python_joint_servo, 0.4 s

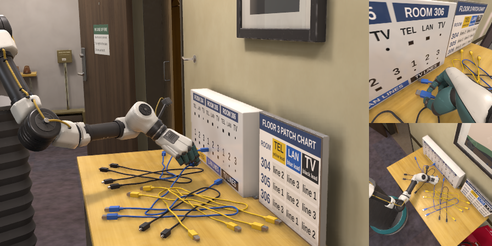R joints 0 36 88 -6 -60 111, 462 -553 67, 55 2 -84, 3 -100 0, 3, tips 15 34 123, 16 59 124, 7 44 63, -10 41 56, -22 41 51. Torso joints 444. Base. Camera -635 -1648 496, 68 70 -19, 71 -70 -2
arm.servo_j([-0.008, 0.634, 1.530, -0.098, -1.048, 1.930])
arm.gripper.move(0.003)
arm.move_thumb(0.015, 0.034, 0.123)
arm.move_index(0.016, 0.059, 0.124)
arm.move_middle(0.007, 0.044, 0.063)
arm.move_ring(-0.010, 0.041, 0.056)
arm.move_little(-0.022, 0.041, 0.051)
torso.move(0.444)
base.move(0.000, 0.000, 0.000)

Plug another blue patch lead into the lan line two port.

arm.servo_j([-0.001, 0.661, 1.606, -0.064, -1.128, 1.917])
arm.gripper.move(0.000)
arm.move_thumb(0.017, 0.044, 0.120)
arm.move_index(0.018, 0.048, 0.121)
arm.move_middle(0.007, 0.045, 0.062)
arm.move_ring(-0.010, 0.043, 0.056)
arm.move_little(-0.022, 0.042, 0.051)
